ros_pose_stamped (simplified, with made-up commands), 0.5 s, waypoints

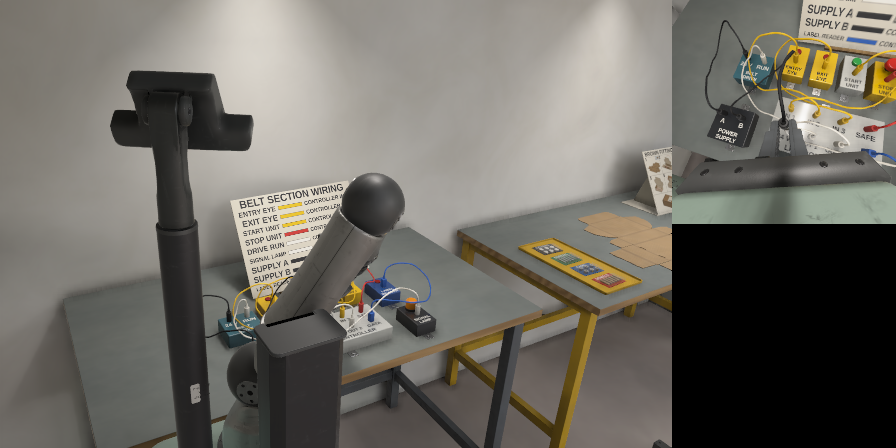R 323 -264 159, 55 20 -81, 34 -94 0, 12. Base. Camera -748 308 882, 80 -46 -39, -49 -87 3
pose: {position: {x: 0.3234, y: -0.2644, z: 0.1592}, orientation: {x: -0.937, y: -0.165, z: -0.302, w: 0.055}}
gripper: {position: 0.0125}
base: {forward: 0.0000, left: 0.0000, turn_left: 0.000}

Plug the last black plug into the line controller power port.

pose: {position: {x: 0.3240, y: -0.2636, z: 0.0983}, orientation: {x: -0.938, y: -0.166, z: -0.299, w: 0.052}}
gripper: {position: 0.0000}
base: {forward: 0.0001, left: 0.0000, turn_left: 0.000}
